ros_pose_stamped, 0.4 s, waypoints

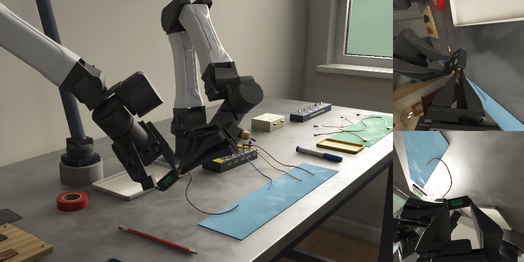R 276 13 70, -5 68 -73, -43 -68 -60, 44. L 258 80 69, 13 -84 -53, 30 54 -78, 8. Camera 920 -605 417, -65 71 -27, 74 67 0
right_pose: {position: {x: 0.2760, y: 0.0133, z: 0.0698}, orientation: {x: -0.910, y: 0.198, z: 0.103, w: 0.349}}
right_gripper: {position: 0.0445}
left_pose: {position: {x: 0.2578, y: 0.0801, z: 0.0695}, orientation: {x: 0.106, y: 0.868, z: -0.468, w: 0.130}}
left_gripper: {position: 0.0081}

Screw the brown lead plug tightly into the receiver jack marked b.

right_pose: {position: {x: 0.2764, y: 0.0131, z: 0.0697}, orientation: {x: -0.910, y: 0.199, z: 0.102, w: 0.349}}
right_gripper: {position: 0.0345}
left_pose: {position: {x: 0.2592, y: 0.0796, z: 0.0702}, orientation: {x: 0.258, y: 0.782, z: -0.533, w: 0.192}}
left_gripper: {position: 0.0140}
